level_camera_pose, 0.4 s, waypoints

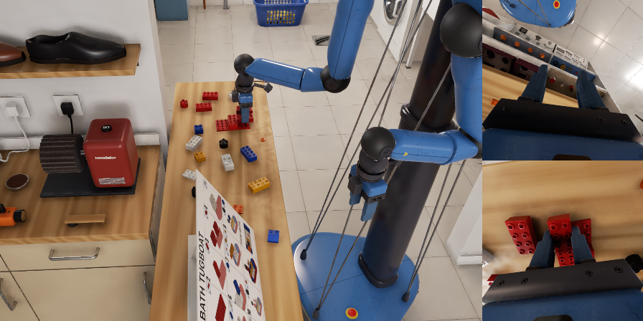R 10 1008 1384, 0 100 0, 13 0 -99, 31. L 313 877 793, 0 100 0, 33 0 -94, 49. Base. Camera 1034, 0 67 75, 100 0 0
R502752596500600500513500401031 L578719448500600500533500406049 B500500500

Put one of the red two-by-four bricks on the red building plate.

R502752596500600500513500401046
